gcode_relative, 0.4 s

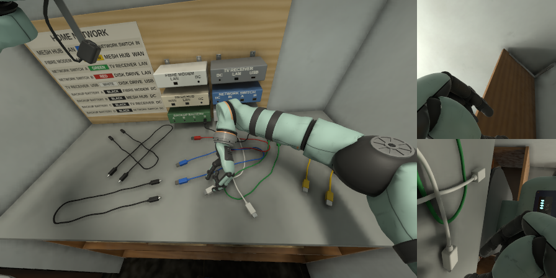R 426 104 48, -46 53 -71, -76 -66 0, 16, tips 13 20 105, 13 59 105, 5 36 62. L 505 181 500, 97 -13 21, 21 88 -42, 16, tips 13 -19 104, 13 -59 105, 5 -36 62. Base. Head 17 27. Camera 245 29 415, 67 25 -70, 27 -96 -9

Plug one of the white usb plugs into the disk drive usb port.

T1 G91 G1 X0.1 Y-0.3 Z-5.5 A-0.1 B-0.2 C0.0 S15.6
T2 G91 G1 X0.1 Y-0.4 Z-0.1 A0.0 B0.0 C0.0 S16.2
